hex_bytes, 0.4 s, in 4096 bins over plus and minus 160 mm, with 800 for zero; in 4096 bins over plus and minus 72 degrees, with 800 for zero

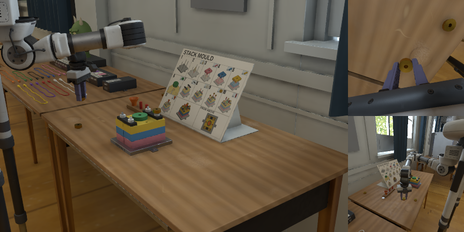R -401 475 1608, 0 100 1, -31 1 -95, 28. Base. Camera 564, -1 33 94, 100 2 0

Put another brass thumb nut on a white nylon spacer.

BE09C66577FC800634FFF800800800
